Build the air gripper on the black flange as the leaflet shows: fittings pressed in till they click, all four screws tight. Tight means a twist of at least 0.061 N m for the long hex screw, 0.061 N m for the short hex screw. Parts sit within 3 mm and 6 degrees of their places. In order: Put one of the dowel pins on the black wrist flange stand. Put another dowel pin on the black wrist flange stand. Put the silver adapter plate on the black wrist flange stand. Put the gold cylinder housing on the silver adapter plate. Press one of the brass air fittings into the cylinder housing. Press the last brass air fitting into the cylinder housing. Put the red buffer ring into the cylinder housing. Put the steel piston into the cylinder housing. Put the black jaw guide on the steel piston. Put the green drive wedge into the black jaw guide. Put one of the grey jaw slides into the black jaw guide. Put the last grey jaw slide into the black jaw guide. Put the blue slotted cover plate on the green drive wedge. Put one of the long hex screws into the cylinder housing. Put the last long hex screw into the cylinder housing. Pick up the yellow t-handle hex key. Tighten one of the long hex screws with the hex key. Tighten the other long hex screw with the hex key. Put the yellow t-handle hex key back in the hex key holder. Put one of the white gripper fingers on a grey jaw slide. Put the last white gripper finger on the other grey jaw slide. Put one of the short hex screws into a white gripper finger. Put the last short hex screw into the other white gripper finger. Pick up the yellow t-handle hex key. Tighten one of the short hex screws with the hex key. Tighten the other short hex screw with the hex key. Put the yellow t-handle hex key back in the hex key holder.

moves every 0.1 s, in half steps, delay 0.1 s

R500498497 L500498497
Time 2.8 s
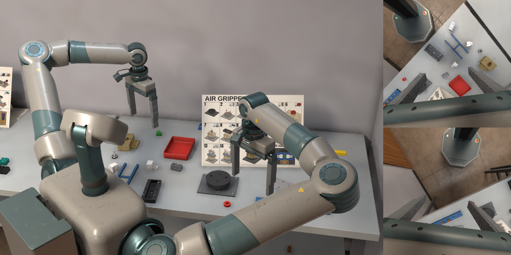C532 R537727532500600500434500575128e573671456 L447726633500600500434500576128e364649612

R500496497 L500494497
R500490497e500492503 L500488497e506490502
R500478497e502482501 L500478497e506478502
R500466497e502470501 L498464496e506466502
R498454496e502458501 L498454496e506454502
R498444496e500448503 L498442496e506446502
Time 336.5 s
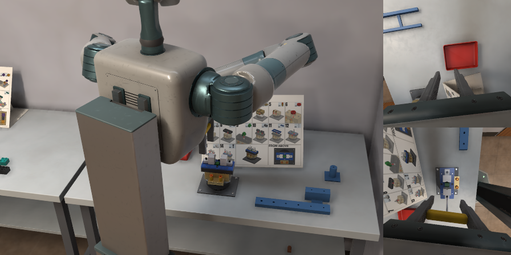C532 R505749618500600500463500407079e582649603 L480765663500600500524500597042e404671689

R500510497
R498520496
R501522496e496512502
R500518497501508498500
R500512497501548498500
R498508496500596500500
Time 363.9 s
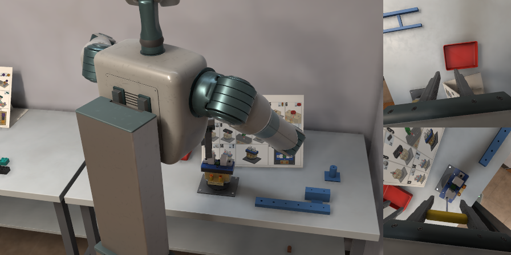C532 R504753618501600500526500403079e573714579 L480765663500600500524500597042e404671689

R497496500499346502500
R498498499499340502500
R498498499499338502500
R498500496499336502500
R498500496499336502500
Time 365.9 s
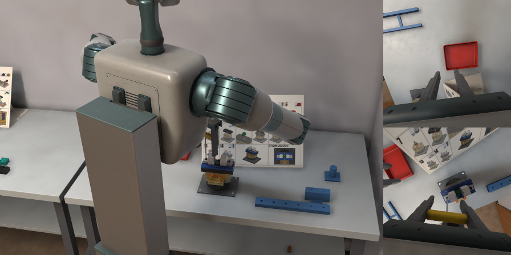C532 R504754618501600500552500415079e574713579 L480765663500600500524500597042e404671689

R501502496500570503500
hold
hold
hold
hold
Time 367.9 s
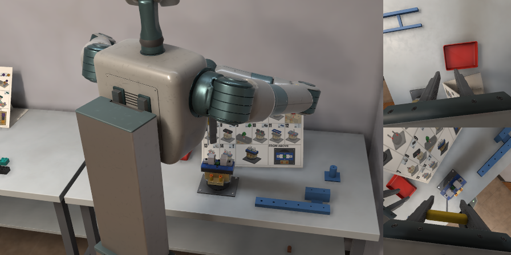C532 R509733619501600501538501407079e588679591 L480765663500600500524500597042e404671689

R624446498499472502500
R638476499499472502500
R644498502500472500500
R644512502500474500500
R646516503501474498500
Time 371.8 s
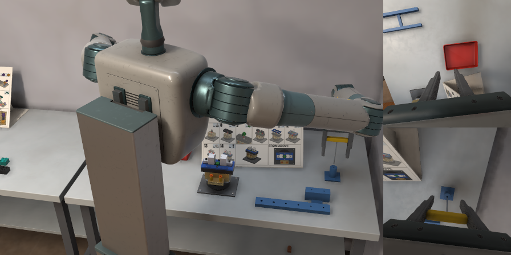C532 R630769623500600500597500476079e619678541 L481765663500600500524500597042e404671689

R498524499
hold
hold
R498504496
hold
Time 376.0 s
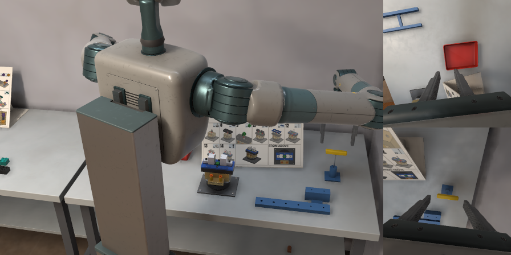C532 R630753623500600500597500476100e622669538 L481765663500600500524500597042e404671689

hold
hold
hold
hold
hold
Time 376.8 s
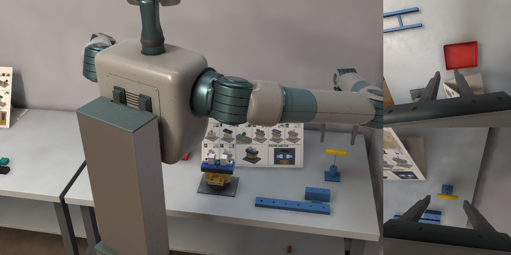C532 R630753623500600500597500476100e622669539 L481765663500600500524500597042e404671689

done
